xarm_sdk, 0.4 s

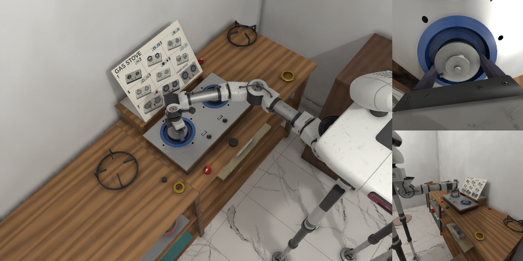R 828 286 893, 0 1 -100, -97 26 1, 95. Base. Camera 89 754 2263, 42 -33 -85, -69 -72 -6
arm.set_servo_cartesian([827.8, 285.8, 893.5, 179.7, 0.6, -105.1])
arm.set_gripper_position(736)
base.move(0.0, 0.0, 0.0)

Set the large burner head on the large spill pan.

arm.set_gripper_position(842)
